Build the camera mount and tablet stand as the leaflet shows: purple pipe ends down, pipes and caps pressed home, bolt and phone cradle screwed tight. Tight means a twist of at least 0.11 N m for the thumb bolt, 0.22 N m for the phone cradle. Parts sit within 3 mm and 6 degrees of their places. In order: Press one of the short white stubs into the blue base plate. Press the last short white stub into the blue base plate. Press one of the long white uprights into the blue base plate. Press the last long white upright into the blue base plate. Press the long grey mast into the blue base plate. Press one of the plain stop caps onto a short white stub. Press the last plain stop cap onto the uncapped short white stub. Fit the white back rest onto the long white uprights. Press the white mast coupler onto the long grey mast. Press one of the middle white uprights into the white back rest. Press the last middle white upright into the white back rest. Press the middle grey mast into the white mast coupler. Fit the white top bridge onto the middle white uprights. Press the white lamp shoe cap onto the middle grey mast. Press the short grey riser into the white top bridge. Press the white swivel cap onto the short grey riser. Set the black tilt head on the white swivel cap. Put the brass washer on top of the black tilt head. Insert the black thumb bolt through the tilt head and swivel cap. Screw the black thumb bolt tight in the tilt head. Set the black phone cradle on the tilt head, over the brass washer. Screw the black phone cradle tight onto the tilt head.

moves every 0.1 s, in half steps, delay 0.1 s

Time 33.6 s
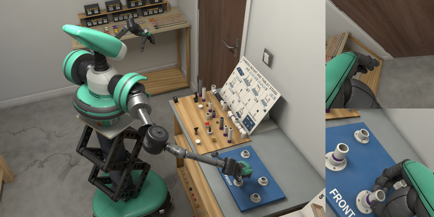C542 R571807462502600502579497562013t515533624i524561625m506561624r490543556l478542551e477730459 L459748683500600499436500423096t515512623i521394624m504394625r487393622l472396602e374749666

Rt502513496i498493498m500494498
Rt501505499i500498499m500498499
Rt500499500i501500500m500501500
Rt500499500i501501500
Rt500498500i500502500m500502500
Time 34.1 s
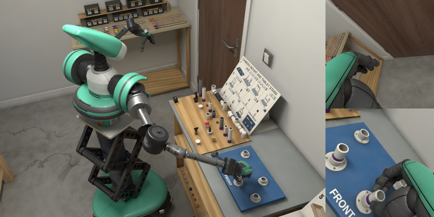C542 R571807462502600502579497562015t515532624i524562625m506562625r490543556l478542551e477730459 L459748683500600499436499423096t515512623i521394624m504394625r487393622l472396602e374750666

Rt500498500i500503500m500502500
Rt500494500i500506500m500506500r500499501l500499501
Rt500491500i500508500m500508500r500499502l501498503
Rr500498506l501498505
Rr500499504
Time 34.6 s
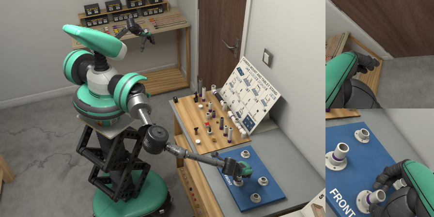C542 R571807462502600502579497562028t515526624i524568625m506568625r490542557l478540552e477730459 L459748683500600499436499423096t515512623i521394624m504394625r487393622l472396602e374750666

Rr500497504
Rr500498503l500500502
R497500501i499501501r500499503
R490502511499500504500m500501501l500500502
R481506519496500505500l500500502e491476497
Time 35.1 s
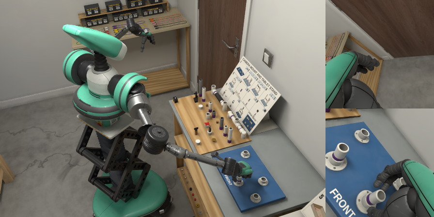C542 R571807462502600502579498562036t515521624i524572625m506572625r490539564l479539557e476729458 L459748683500600499436499423096t515512623i521394624m504394625r487393622l472396602e374750666

R474512521r500501501
R473516516r500501501
R480516510r500501501
R489520502
R496522501r500500501
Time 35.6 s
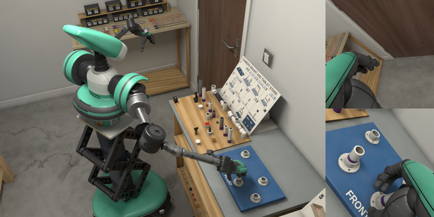C542 R565811466500600500579500562036t515521624i523572626m506573626r490540565l478539559e473727457 L459748683500600499436500423096t515512623i521394624m504394625r487393622l472396602e374750666

R502524501
R498530499
R497534497
R497534497
Rr499501502
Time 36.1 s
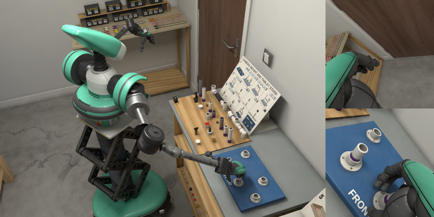C542 R565812466503600500579498561036t515521624i523572626m506573626r491540565l478539559e473729457 L458748684500600499436500423096t515512623i521394624m504394625r487393622l472396602e374750666

R496534499501500509500
Rr499501503
hold
R494528498
R496504499r500501503
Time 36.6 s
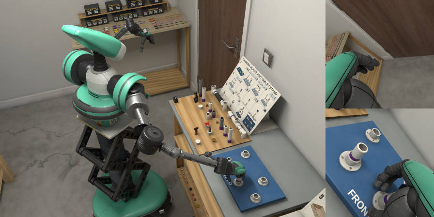C542 R565813466505600499579497561036t515521624i523572626m506573626r490540565l478539559e472729457 L458748684500600499436500423096t515512623i521394624m504394625r487393622l472396602e374750666

R498472499501498509500r500501503
R504432501501500503500r500500502
R502398505r500500499
R502394524499504497500
R503408546499508497500e487434502
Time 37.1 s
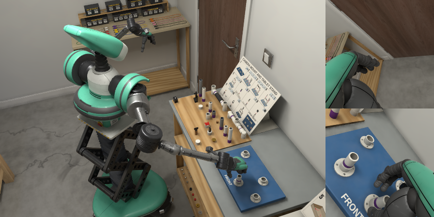C542 R566798466503600500579498561036t515521624i523572626m506573626r490541567l478539559e468719456 L459748683500600499436500423096t515512623i521394624m504394625r487393622l472396602e374750666

R509438573500512500500e499430508
R512468593502514501500e518432515
R514488606501516503500e534432524
R512494608501518503500e547428535
R509496609501518503500e557420549
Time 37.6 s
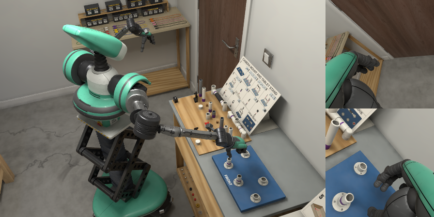C542 R568786485503600499586498552036t515521624i523572626m506573626r490541567l478539559e471705459 L459748683500600499436500423096t515512623i521394624m504394625r487393622l472396602e374750666

R509496609504518501500e566420561
R509498603503518503500e566430567
R507500596501516503500e559444569
R506502593501514503500e551468556
R507500596503516503500e541500529
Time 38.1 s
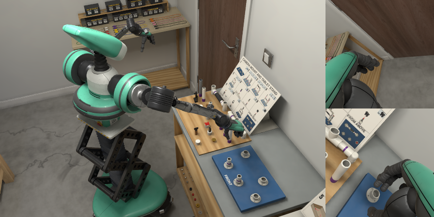C542 R570785511501600499592500538036t515521624i523572626m506573626r490541567l478539559e487686475 L459748683500600499436500423096t515512623i521394624m504394625r487393622l472396602e374750666

R508502587502516501500
R508514568502514501500
R507516547503510499500
hold
hold
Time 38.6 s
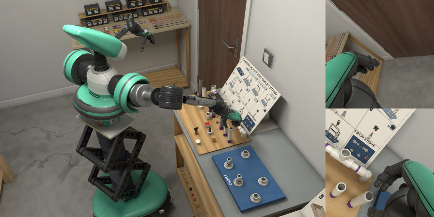C542 R572788531499600500596500527036t515521624i523572626m506573626r490541567l478539559e496691478 L459748683500600499436500423096t515512623i521394624m504394625r487393622l472396602e374750666

hold
R498500499
R500500500
R502510501
R506526500
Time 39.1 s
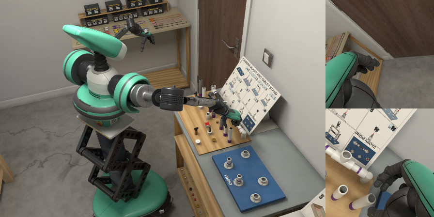C542 R572788532500600501596500527036t515521624i523572626m506573626r490541567l478539559e497693478 L459748683500600499436500423096t515512623i521394624m504394625r487393622l472396602e374750666

R506542500
R503546499
R501536498
R500518500
hold
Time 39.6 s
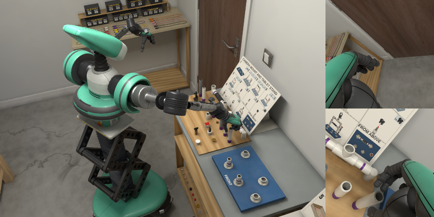C542 R573797532500600500596500527036t515521624i523572626m506573626r490541567l478539559e500698478 L459748683500600499436499423096t515512623i521394624m504394625r488393622l472396602e374750666

hold
Rt500501501i500496500m500497500
Rt500507501i500491500m500491500
Rt500511500i500491499m500488499
Rt500506500i500493500m500494500
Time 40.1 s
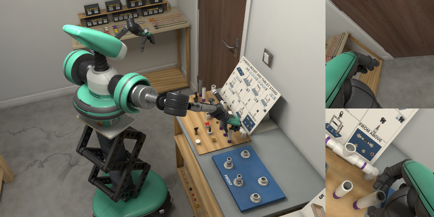C542 R573798532500600500596500527023t515527625i523565626m506565626r490541567l478539559e500699478 L459748683500600499436499423096t515512623i521394624m504394625r488393622l472396602e374750666

Rt500505500i500495500m500496500
Rt500504499i500498499m500498499
Rt502517494i499493497m500491496r500500497l501500499
Rt503528489i498488495m499487494l501500497
R500496500t502523491i498489496m499489495r500500497
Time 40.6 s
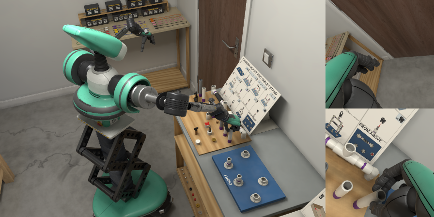C542 R573798532500600500596500527014t515532624i524562625m506561625r490541565l479539558e500699478 L459748683500600499436499423096t515512623i521394624m504394625r487393622l472396602e374750666

R500470500t502520492i498488496r500500497l501500497
R501440498t501514495i499491497m500492497r500500497
R503416486t500513496m500493497r500500497l500500498
R510408470r500500497l500500498
R523428440l500500498
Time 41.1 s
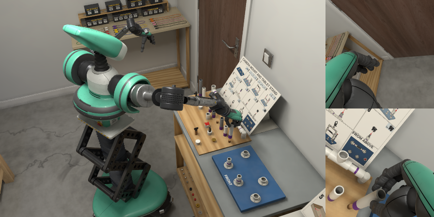C542 R574783529500600500596500526013t515533624i524561625m506560625r490540560l479539554e494688479 L459748683500600499436499423096t515512623i521394624m504394625r487393622l472396602e374750666

R536460415500500500500t501515495m500493497r500501497l500501498
R541484400t501514496i498493498m500494498
R543496394501500498500t501513496r500501498l500501499
R541500394t501514496i498492498r500501498l500501499
R540500395t501516495i498491497m500492497
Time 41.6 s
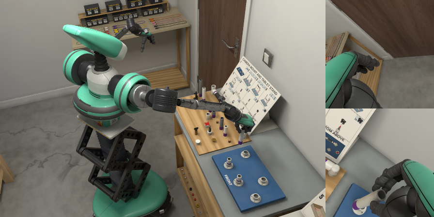C542 R583777507501600501596499526013t515533624i524562625m506560625r490541557l478541552e489690474 L459748683500600499436499423096t515512623i521394624m504394625r487393622l472396602e374750666

R540498395499500497500r499501499l500501499
R540498395t501515495r499501499
R541498394t501514495m500493497
R540500395
R540508395499500497500t501513496i499492498
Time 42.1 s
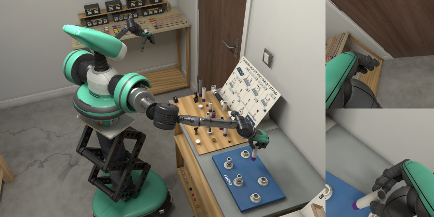C542 R595777478502600501596498526013t515532624i523561625m506560625r489543556l478542551e490707467 L459748683500600499436499423096t515512623i521394624m504394625r487393622l472396602e374750666

R538518401m500494497
R530532426499500497500t501515495i499492497
R518542455t500514495
R509532480
R503514492
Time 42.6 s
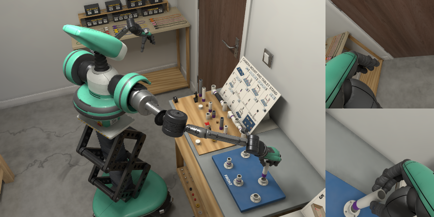C542 R601785462503600501596497527013t515532624i524561625m506560625r489543556l478542551e498719470 L459748683500600499436499423096t515512623i521394624m504394625r487393622l472396602e374750666

hold
Rt501513496i499493498
hold
R500502500
R499506497
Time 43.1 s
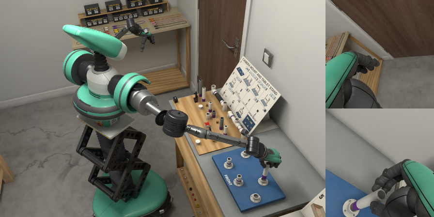C542 R601785461503600501596497527013t515532624i524561625m506560625r489543556l478542551e498719471 L459748683500600499436500423096t515512623i521394624m504394625r488393622l472396602e374750666

R498510499
R498510499
R499508502
R500508500
R500508500
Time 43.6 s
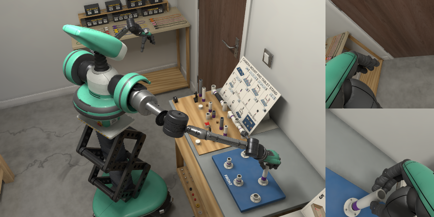C542 R601788461503600501596497527013t515532624i524561625m506560625r489543556l478542551e498719471 L459748683500600499436499423096t515512623i521394624m504394625r487393622l472396602e374750666

R500508500
R500510500
R500514500
R500518500
R500516500
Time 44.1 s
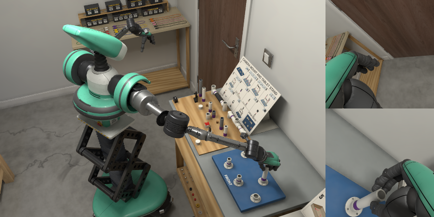C542 R601791461503600501596497527013t515532624i524561625m506560625r489543556l478542551e499720471 L459748683500600499436499423096t515512623i521394624m504394625r488393622l472396602e374750666

R500510500
hold
R498500499
hold
Rt501510497i498494498m500496498
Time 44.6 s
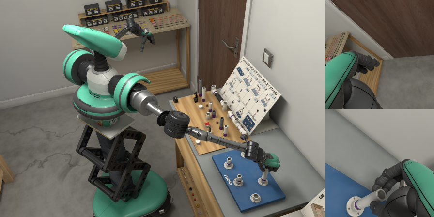C542 R601793461503600501596497527013t515532624i524561625m506560625r489543556l478542551e499721471 L459748683500600499436499423096t515512623i521394624m504394625r487393622l472396602e374750666

Rt500504499i499498499m500498499
Rt500499500i500501500m500501500
Rt500499500m500501500
Rt500499500i500502500m500502500
Rt500498500i500502500m500502500
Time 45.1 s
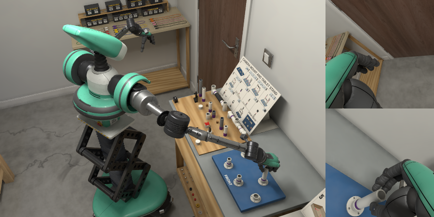C542 R601793461503600501596497527017t515530624i524563625m506561625r489543556l478542551e499721471 L459748683500600499436499423096t515512623i521394624m504394625r487393622l472396602e374750666

Rt500495500i500505500m500506500r500500501l500500501
Rt500491500i500508500m500510500r500499504l500499504
Rt500493500l500499503
Rm501505500r500498506l501498505
R499500502r500500504l500500503
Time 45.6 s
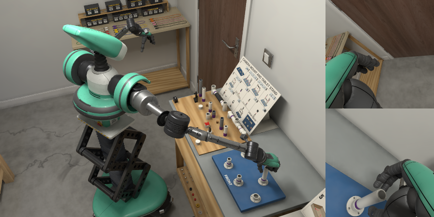C542 R601793461503600501596497527034t515522624i524571625m506572625r490542559l478541554e499721471 L459748683500600499436499423096t515512623i521394624m504394625r488393622l472396602e374750666

R496502511499500502500r500501504l500500503
R490504522498500506500i500501500r500500502l501500502
R484506528498500506500r500500502l501500501
R480508527l501500501
R483512518r500499501l500500501
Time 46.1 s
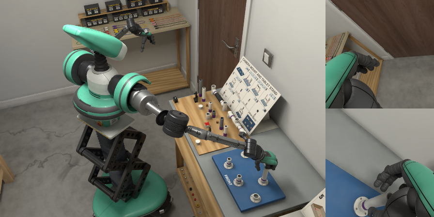C542 R599794466500600500596500527036t514521624i524572625m506572625r490541565l478540558e498719471 L459748683500600499436499423096t515512623i521394624m504394625r487393622l472396602e374750666

R489518507
R496522501r500499501l500499501
R499524502
R497528501
R497534501
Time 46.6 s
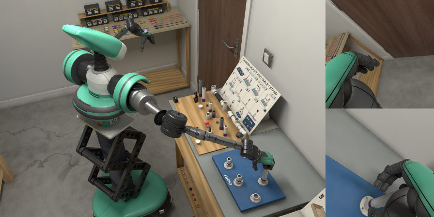C542 R597797467502600499596498526036t515521624i524573625m507572625r490540565l478539559e497719470 L458748684500600499436500423096t515512623i521394624m504394625r487393622l472396602e374750666

R498534499l501500500
R497534501r500500502
hold
hold
R497500501504500508500
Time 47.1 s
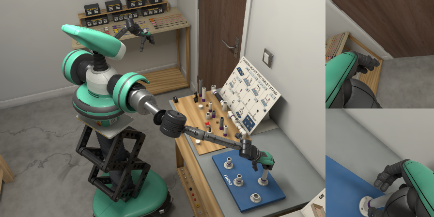C542 R597797467504600498596496526036t515521624i524573625m507572625r490540565l479539559e497719469 L458749684500600499436500423096t515512623i521394624m504394625r487393622l472396602e374750666

R497462501502500507500r501500502
R501420509502500501500
R495394521501500498500
R479410556r499500499
R470444587500500500500r499500499e474432502
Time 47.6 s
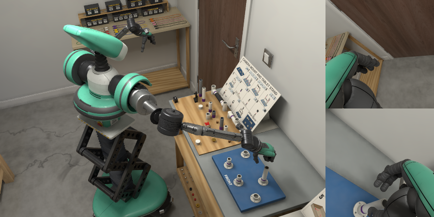C542 R596780472503600498597497526036t515521624i524573625m507572625r491540567l479539559e491710467 L459748683500600499436500423096t515512623i521394624m504394625r487393622l472396602e374750666

R467480607e484436509
R468500612e496444518
R467508614e504444527
R464506612
R464504612
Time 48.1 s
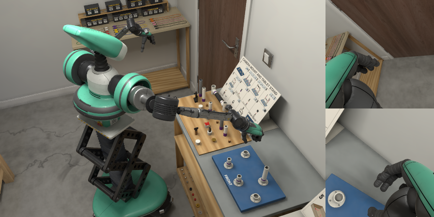C542 R587778500503600498597497526036t515521624i524573625m507572625r490540566l479539559e490693473 L459748683500600499436499423096t515512623i521394624m504394625r488393622l472396602e374750666

R463506614501500503500
R463508614
R464508612
R464508612504500501500
R464506612
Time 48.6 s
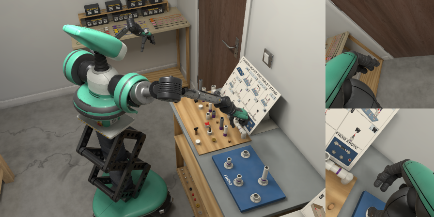C542 R578780529502600498597498526036t515521624i524573625m507572625r490540566l479539559e496684484 L459748684500600499436499423096t515512623i521394624m504394625r487393622l472396602e374750666

R464504610502500501500
R464504610
R466506611
R465506613501500503500
R467506609
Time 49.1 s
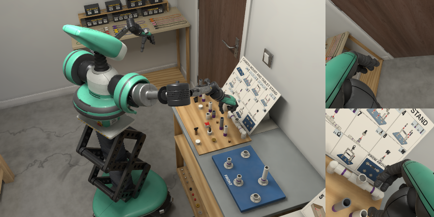C542 R569781555502600499597498526036t515521624i524573625m507572625r490540566l479539559e503692485 L459748683500600499436500423096t515512623i521394624m504394625r487393622l472396602e374750666

R466504605502498501500e552598520
R473504586e543588523
R480502565e531534534
R485500556e524470555
R480500563
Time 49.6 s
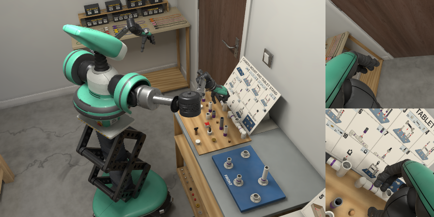C542 R562782579501600499596499526036t515521624i524573625m507572625r490540566l479539559e516708494 L459748683500600499436500423096t515512623i521394624m504394625r487393622l472396602e374750666

R474502582502500501500
R468506599
R464508612501500503500
R463506614
R464506612
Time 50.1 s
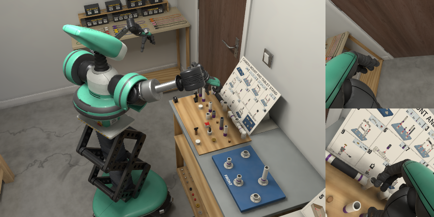C542 R555784601501600499597500526036t515521624i524573625m507572625r490540566l479539559e520696516 L459748683500600499436500423096t515512623i521394624m504394625r487393622l472396602e374750666

R463508608
R469516591502498501500e500520585
R477524568e503530560
R490518535502500501500e502520532
R498506512e501508511
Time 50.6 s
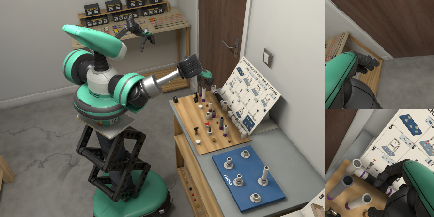C542 R547788625500600499596500527036t515521624i524573625m507572625r490540566l479539559e519698544 L459749684500600499436499423096t515512623i521394624m504394625r487393622l472396602e374750666

hold
hold
hold
hold
R500518500
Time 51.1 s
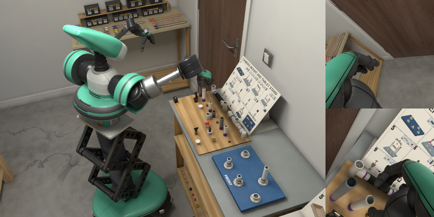C542 R547788625500600500596500527036t515521624i524573625m507572625r490540566l479539559e519698543 L459748683500600499436500423096t515512623i521394624m504394625r488393622l472396602e374750666

R498538499
R498546499
R498540499
R498524499
hold
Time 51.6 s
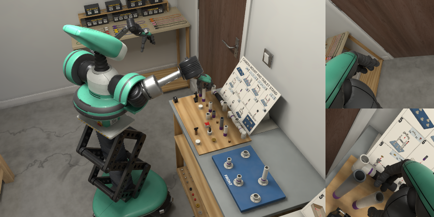C542 R547797625500600500596500527036t515521624i524573625m507572625r490540566l479539559e520702546 L459748684500600499436499423096t515512623i521394624m504394625r487393622l472396602e374750666

R501500498
hold
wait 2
Rt500504500i500495500m500495500
Rt500510500i500490500m500490500
Rt500510500i500489500m500489500
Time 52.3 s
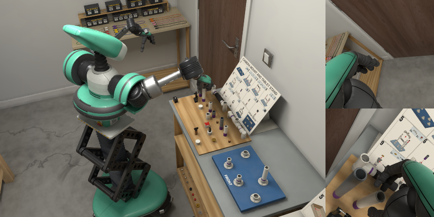C542 R547797625500600500596500527032t515523624i524570625m507570625r490540566l479539559e520702546 L459748683500600499436499423096t515512623i521394624m504394625r487393622l472396602e374750666

Rt501502500i500499500m500499500
Rt502513496i499494498m499494497r500501498l500500499
Rt503527489i498487495m499487494r500500497l500500497
Rt504535484i497481493m499482492r500500497
Rt504531485m499485493r500500497l501501497
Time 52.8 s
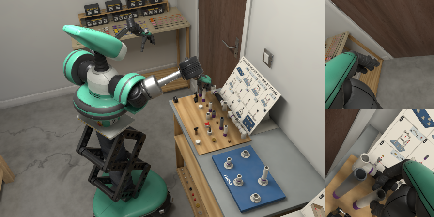C542 R547797625500600500596500527013t516534622i524563625m506561624r490540564l479539557e520702546 L459748683500600499436499423096t515512623i521394624m504394625r487393622l472396602e374750666

R500482500i497481493r500500497
R500450500t502525489i497484494m500488494r500500497l501501498
R500416500t502523490m501490495r500500497l500500498
R498394499t501520492i497484494m501491496l500500498
R502386494m501491496r500501497l500500498
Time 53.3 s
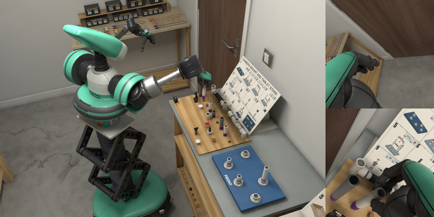C542 R547786625500600500596500526011t516536622i523563625m505559623r490540560l479540554e519696541 L459748684500600499436499423096t515512623i521394624m504394625r487393622l472396602e374750666

R505386485t501522491m501490496l500501498
R516406461t501521492i497485495m501491496r500501498
R527436429t500520492r500501498l500501499
R535470404498500499500t500519493i497486495m500492496l500501499
R537490392499500497500t500518493r499501499
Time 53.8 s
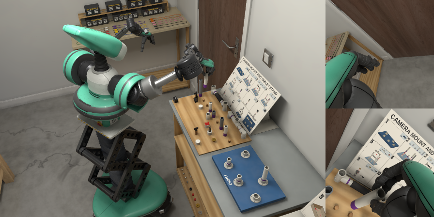C542 R551763614500600500596500526012t516535623i524563625m506560624r490541557l478541551e518691523 L459748684500600499436499423096t515512623i521394624m504394625r487393622l472396602e374750666

R538500390i497487496m500493497r499502499
R538504390t501517494
R538504390
R538504390501500498500
R540504391
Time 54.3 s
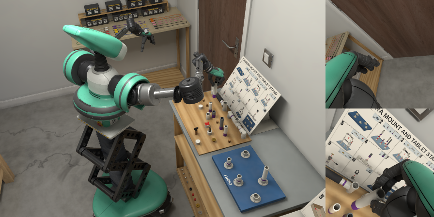C542 R560763589501600500596499527012t515534623i523563625m506560624r490543556l478542551e517703499 L459748683500600499436499423096t515512623i521394624m504394625r487393622l472396602e374750666

R540504391t500517494i498488496m500494497e464676433
R540506391498502499500e455660459
R540506385t500516494e448622472
R539504387497502497500
R540502385
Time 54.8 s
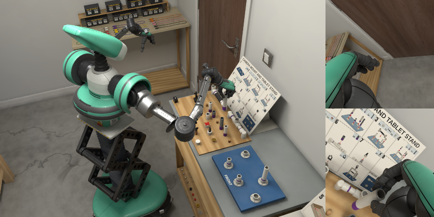C542 R569764562501600502596498527012t514534623i523563625m506560624r490543556l478542551e507743482 L459748683500600499436499423096t515512623i521394624m504394625r487393622l472396602e374750666

R540504385t502518494m500493497
R540504385
R539504387i498487495
R538504388e475514487
R538506388499502497500
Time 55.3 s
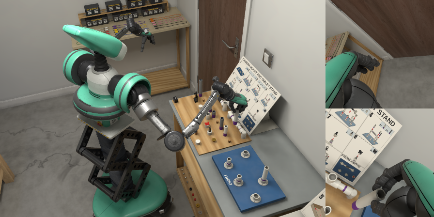C542 R579766533502600501596498527012t514534623i524563625m506560624r490543556l478542551e496757479 L459748683500600499436499423096t515512623i521394624m504394625r488393622l472396602e374750666

R538510390
R533530404
R526562424
R517580451
R508580477
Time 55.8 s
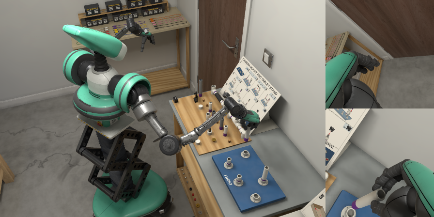C542 R589775506503600501596497526012t514534623i524562625m506560624r490543556l478542551e490762477 L459748683500600499436500423096t515512623i521394624m504394625r487393622l472396602e374750666

R502556494
R499526502
R499504502
hold
hold
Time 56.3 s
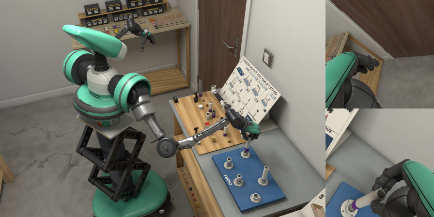C542 R589785505503600501596497526012t514534623i524562625m506560624r490543556l478542551e488765478 L459748683500600499436499423096t515512623i521394624m504394625r487393622l472396602e374750666

R496504501498500499500
R493510502
R493512502498500499500e491500495
R497510501
R500508500
